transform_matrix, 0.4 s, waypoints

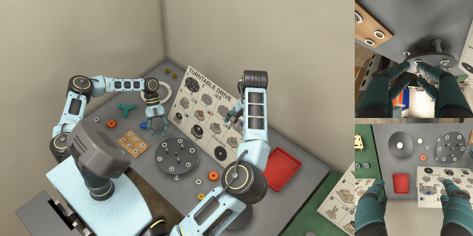R 554 -118 379, 0 0 -100, 0 100 0, 112, tips 19 -66 131, 19 66 131, -19 66 131, -19 -66 131. L 449 232 104, -36 -58 -74, 85 -53 1, 14, tips 18 15 131, 19 -15 131, -19 -15 131, -19 14 131. Base. Camera -69 -456 1310, 42 45 -79, 70 -71 -4
right matrix: -1.000 0.000 -0.003 0.554 0.000 1.000 0.000 -0.118 0.003 0.000 -1.000 0.379; gripper: 0.112; thumb: 0.019 -0.066 0.131; index: 0.019 0.066 0.131; middle: -0.019 0.066 0.131; ring: -0.019 -0.066 0.131
left matrix: 0.394 0.847 -0.356 0.449 0.622 -0.531 -0.575 0.232 -0.676 0.005 -0.736 0.104; gripper: 0.014; thumb: 0.018 0.015 0.131; index: 0.019 -0.015 0.131; middle: -0.019 -0.015 0.131; ring: -0.019 0.014 0.131
base: 0.000 0.000 0.000

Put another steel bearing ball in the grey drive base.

right matrix: -1.000 0.000 -0.002 0.554 0.000 1.000 0.000 -0.118 0.002 0.000 -1.000 0.379
left matrix: 0.291 0.918 -0.268 0.389 0.673 -0.396 -0.625 0.323 -0.680 0.001 -0.734 0.065; ring: -0.019 0.014 0.130
